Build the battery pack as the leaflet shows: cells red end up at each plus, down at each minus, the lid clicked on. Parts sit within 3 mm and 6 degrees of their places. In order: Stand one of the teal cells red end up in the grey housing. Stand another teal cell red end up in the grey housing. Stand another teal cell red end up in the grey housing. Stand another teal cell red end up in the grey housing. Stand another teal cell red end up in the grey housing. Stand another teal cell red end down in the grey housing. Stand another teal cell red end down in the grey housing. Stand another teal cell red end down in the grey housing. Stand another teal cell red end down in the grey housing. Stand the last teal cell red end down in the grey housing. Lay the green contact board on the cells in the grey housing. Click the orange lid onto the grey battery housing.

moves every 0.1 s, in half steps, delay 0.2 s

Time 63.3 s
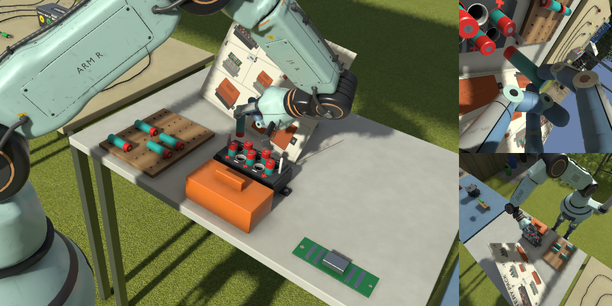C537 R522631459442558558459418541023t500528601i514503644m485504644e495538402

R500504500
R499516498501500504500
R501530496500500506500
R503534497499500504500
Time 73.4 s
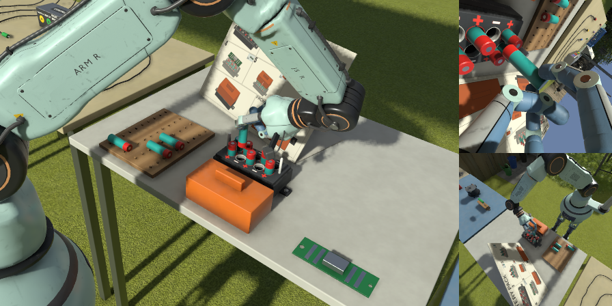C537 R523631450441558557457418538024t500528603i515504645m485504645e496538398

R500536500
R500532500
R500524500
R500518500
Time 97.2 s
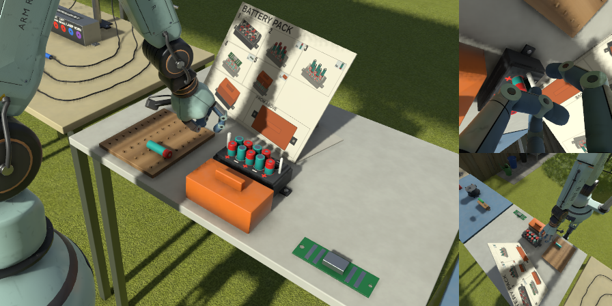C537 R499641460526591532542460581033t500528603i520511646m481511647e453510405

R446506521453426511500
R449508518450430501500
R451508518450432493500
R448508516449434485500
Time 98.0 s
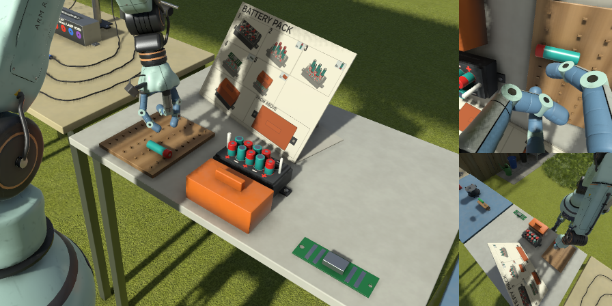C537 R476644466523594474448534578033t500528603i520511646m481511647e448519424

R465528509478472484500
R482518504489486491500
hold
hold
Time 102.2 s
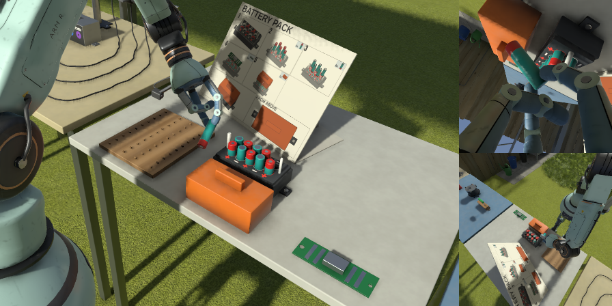C537 R505634457546568443579497561025t500528602i514506645m484502645e455531435

R554486485526560448500
R557488486527558445500
R560488485526558444500
R564488484525558446500
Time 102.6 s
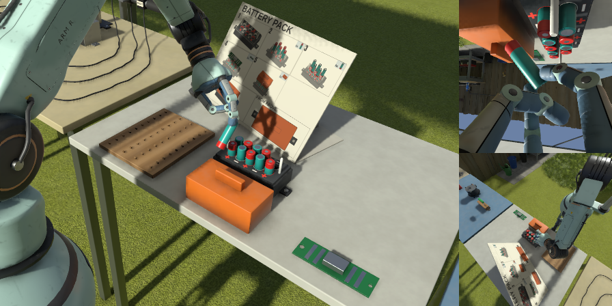C537 R517632454543563435588455515024t500528603i514506645m484502645e462536435

R570490482525558446500
R572494482522556445500
R560504483518542457500
R546514487512528471500
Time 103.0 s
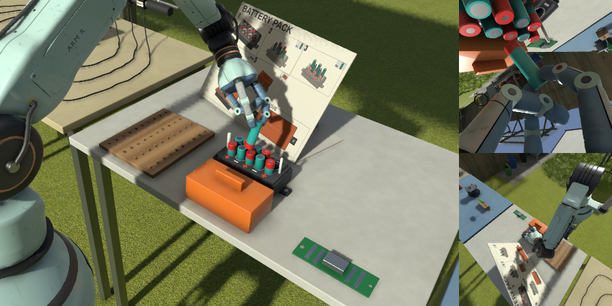C537 R532629450538559429558425469024t500528602i514506645m484502645e470543435

R525512494505514484500
hold
hold
hold
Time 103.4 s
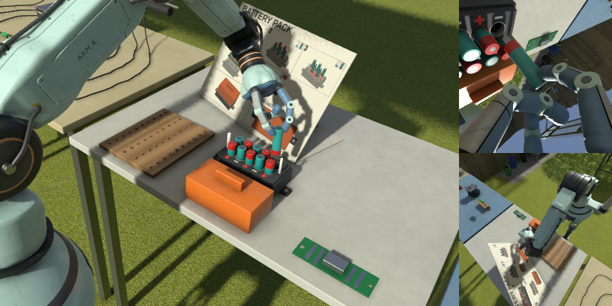C537 R540631448536557426536419454024t500528603i514506645m484502645e474547436

R503500497497500505500
R505502494495502510500
R503514495
R501524497499502503500
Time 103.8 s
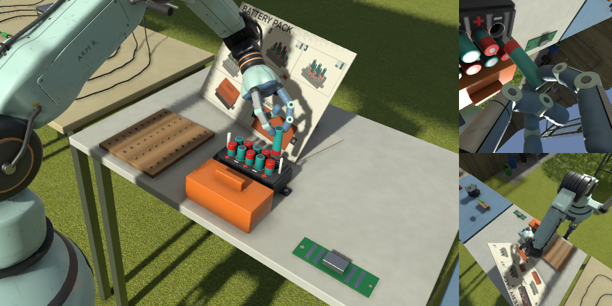C537 R540631447534557425538419456024t500528602i514506645m484502645e475548436

R502528499
R502528499
R500526500
R498520501
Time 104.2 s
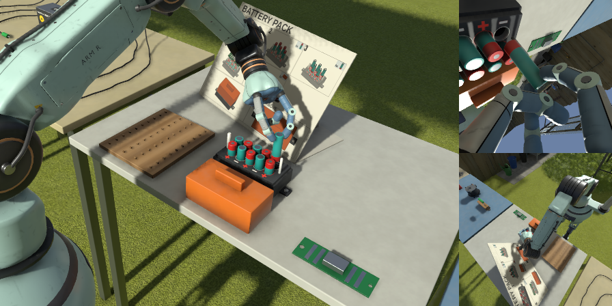C537 R540636447532557424539419456024t500528603i514506645m484502645e477552437

R498518501
R500518500
R502524499
R500530500
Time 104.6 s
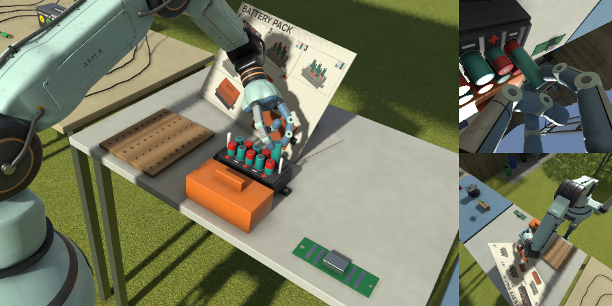C537 R540641447532557424539419456024t500528602i514506645m484502645e477555438

R500526500
R500516500
hold
hold
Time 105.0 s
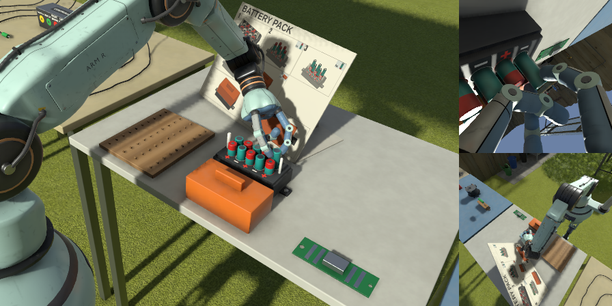C537 R540646447532557424539419456024t500528603i514506645m484502645e478558439

hold
Ri505504500m492504500
Ri507504499m493504499
Rm493505499
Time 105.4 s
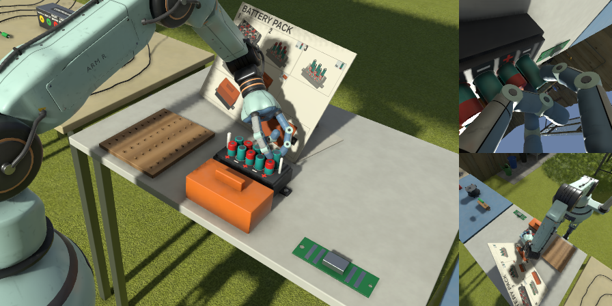C537 R540647447532557424539419456024t500528602i514506645m484502645e478558439

Ri509504499m492505499
Ri503502501m497502501
Ri500501502m501502502
Ri497500502m505503502
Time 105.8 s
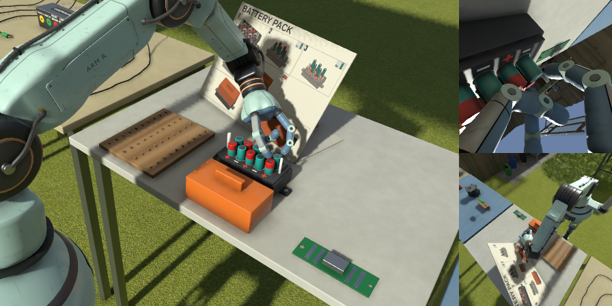C537 R540647447532557424539419456036t500528602i522511644m475507644e478558439

Ri497500502
Rm504503501
hold
hold
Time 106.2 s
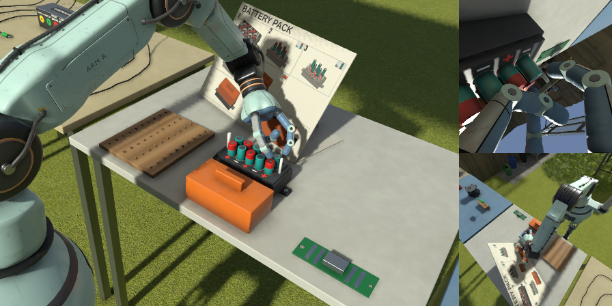C537 R540647447532557424539419456035t500528603i521511646m478510646e478558439

R503474495
R509452482502504499500
R528458443517520501500
R548478405533540504500
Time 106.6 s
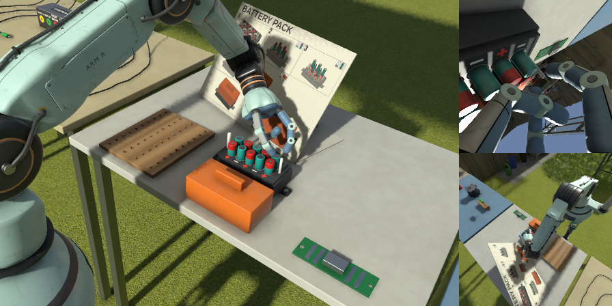C537 R541642445531557424539419455034t500528603i520512647m480511647e478554437

R556492390545552503500
R554502393552558498500
R548508399553560494500
R548510401551562490500
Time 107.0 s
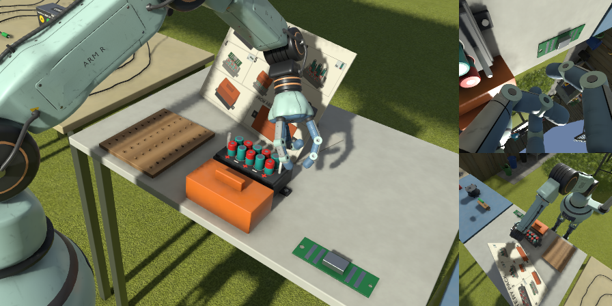C537 R550640426509576436522435427034t500528603i520512647m480511647e485545425

R547512401548562487500
R546514400545564484500
R547520397539564484500
R545530398533560485500
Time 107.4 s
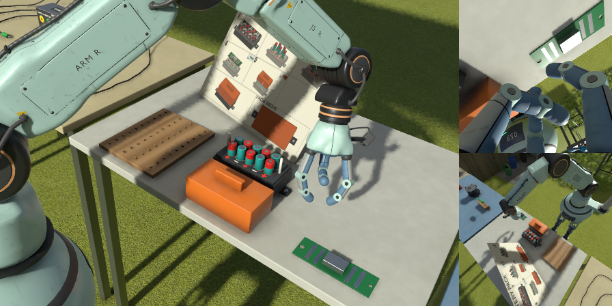C537 R561643403493596473471472409033t500528603i520512647m480511647e495536399

R534540422522542489500
R521542454511524494500
R509528482
hold
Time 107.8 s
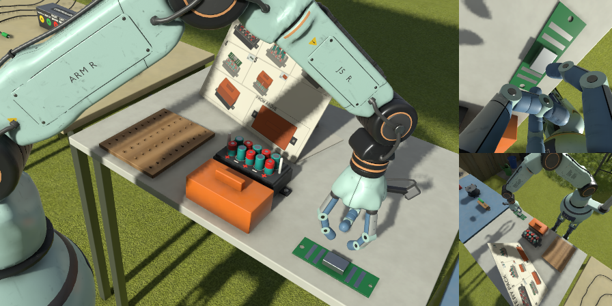C537 R568651386495600493440491420034t500528602i520512647m480511647e501539386

hold
R498500501500500500500
hold
Ri510506500m490506500
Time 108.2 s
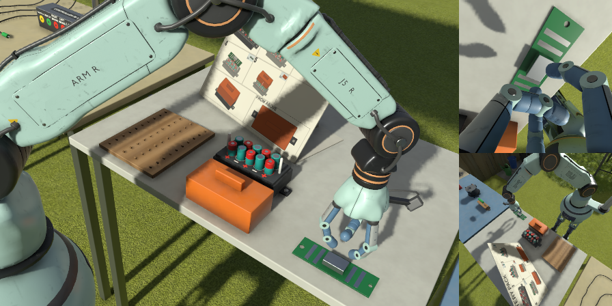C537 R569652386495600493439491421033t500528603i520512647m480511647e501539386

hold
Ri511506500m490506500
Ri510506500m490506500
hold
hold
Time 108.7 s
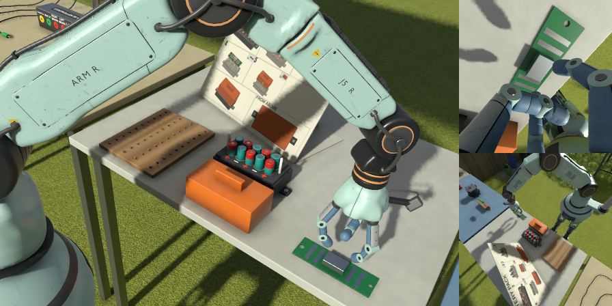C537 R569653386495600493439491421047t500528602i529517647m472516647e501539386

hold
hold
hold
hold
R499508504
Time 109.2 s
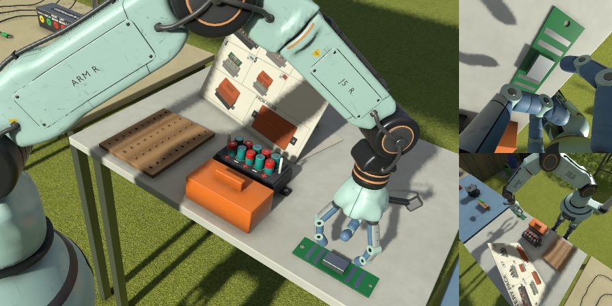C537 R569653386495600493439491421058t500528602i535521647m465520647e501539386

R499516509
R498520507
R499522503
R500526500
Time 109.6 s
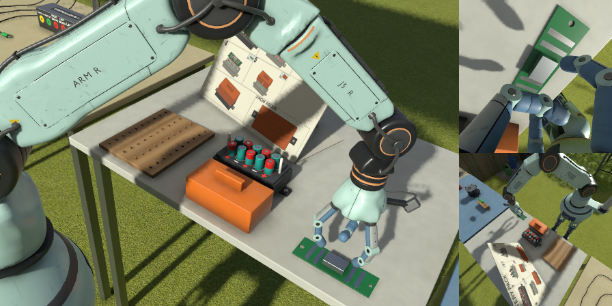C537 R568655387495600493439491421058t500528603i536521647m465520647e502541387

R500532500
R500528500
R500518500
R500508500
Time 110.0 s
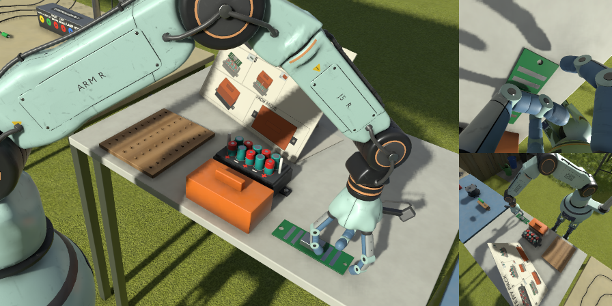C537 R568661387495600493439491421058t500528602i536521647m465521647e504544387

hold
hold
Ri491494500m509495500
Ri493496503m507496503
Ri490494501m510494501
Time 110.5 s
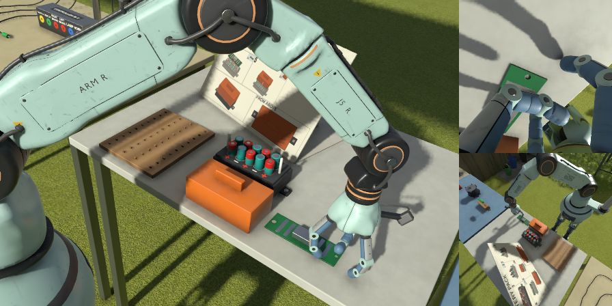C537 R568663387495600493439491421058t500528603i535521647m465521647e504545387

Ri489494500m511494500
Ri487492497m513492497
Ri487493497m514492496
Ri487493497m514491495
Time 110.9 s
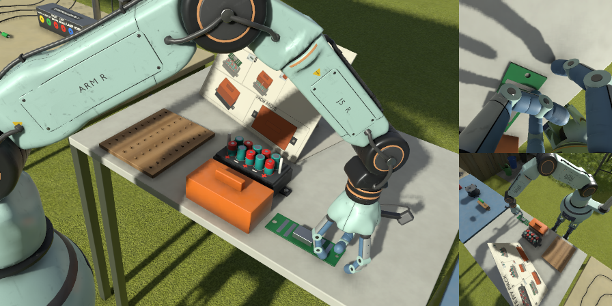C537 R568662387495600493439491421037t500528603i522513648m477513648e504545387

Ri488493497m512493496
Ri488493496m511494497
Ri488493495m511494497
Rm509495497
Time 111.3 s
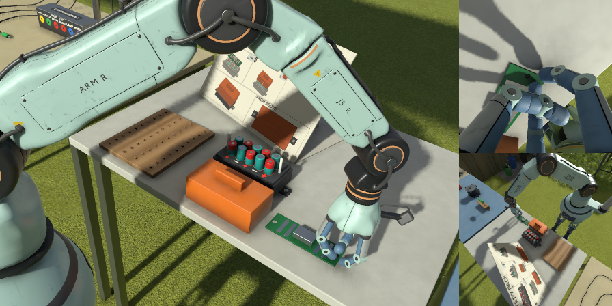C537 R568663387495600493439491421015t500528602i508505644m492504643e504545387

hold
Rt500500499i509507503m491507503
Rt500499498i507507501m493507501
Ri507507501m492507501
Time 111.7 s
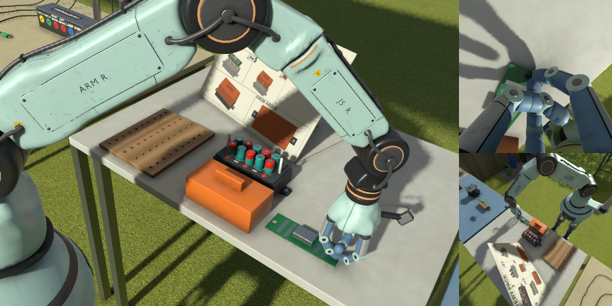C537 R568662387495600493439491421011t500528603i506501643m494501643e504545387

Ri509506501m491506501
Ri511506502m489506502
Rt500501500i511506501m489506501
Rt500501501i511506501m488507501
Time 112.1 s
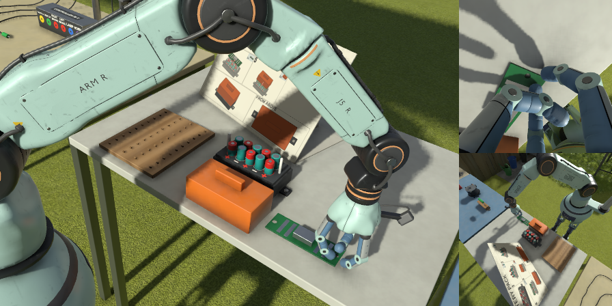C537 R568662387495600493439491421029t500527601i517510646m483510645e504545387

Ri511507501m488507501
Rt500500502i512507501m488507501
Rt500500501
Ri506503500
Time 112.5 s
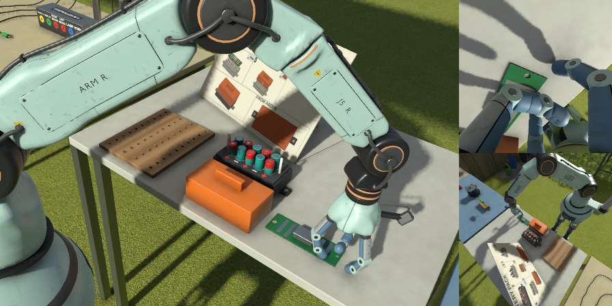C537 R568662387495600493439491421047t500528601i528516647m471517646e504545387

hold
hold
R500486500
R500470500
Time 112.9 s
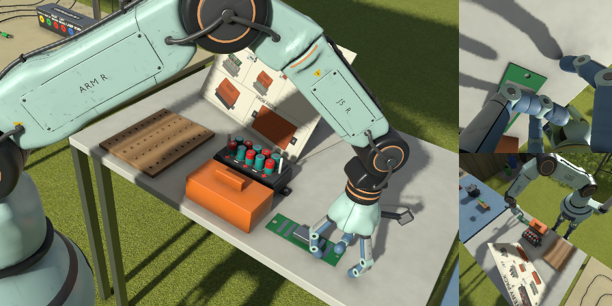C537 R568662387495600493439491421057t500528602i536520647m465520647e504545387

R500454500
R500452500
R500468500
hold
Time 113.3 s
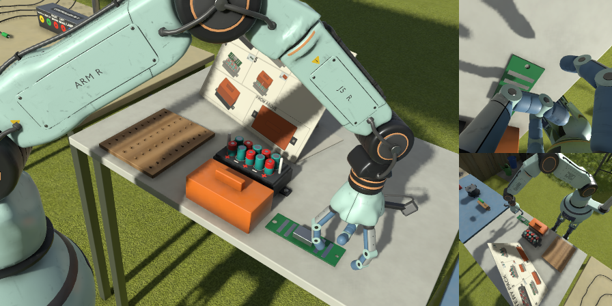C537 R568655387495600493439491421058t500528602i536521647m465520647e502541387

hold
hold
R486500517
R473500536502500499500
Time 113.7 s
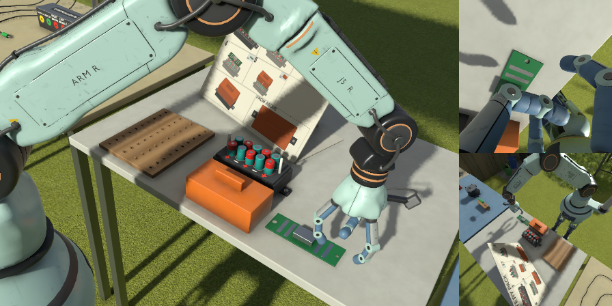C537 R568653387495600493439491421058t500528602i536521647m465520647e501539386

R459500557
R451500566
R456500560
R466500544
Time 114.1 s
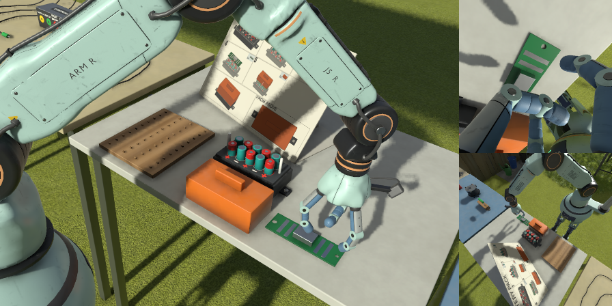C537 R560653398495600494439492421058t500528602i536521647m465520647e496535392

R483500524
hold
hold
hold
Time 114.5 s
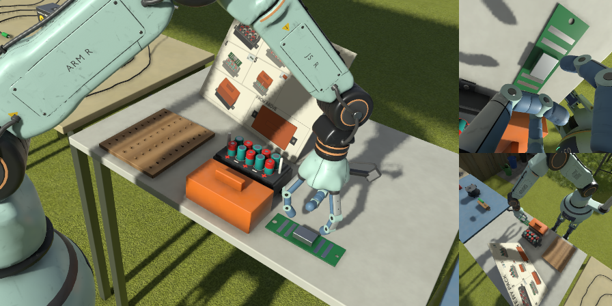C537 R556653404495600494439492421058t500528602i536521647m465520647e494533395

hold
R500516500
R500532500
R502538499499500503500
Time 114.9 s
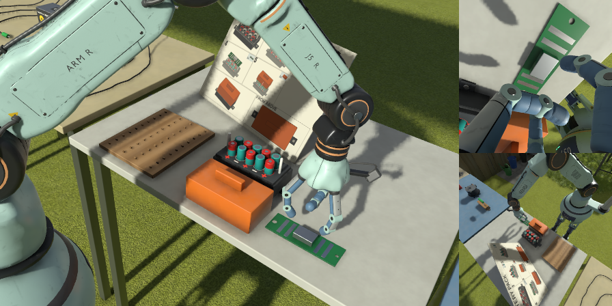C537 R556654404495600494439492421058t500528602i536521647m465520647e495534395

R502536499
R500528500
R500518500
hold
